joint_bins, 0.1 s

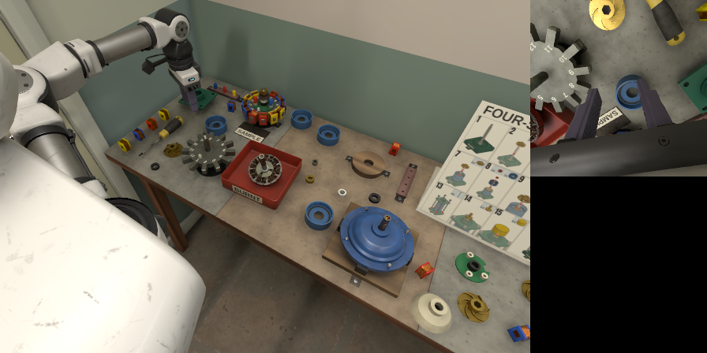R joints -78 112 96 86 68 87 -162, 704 311 951, -1 0 -100, 41 91 -1, 44. Torso joints 574. Base. Camera 199 -266 1499, 54 34 -77, 53 -85 -1

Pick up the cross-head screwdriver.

128 127 132 115 128 128 124 101 128 128 128 128
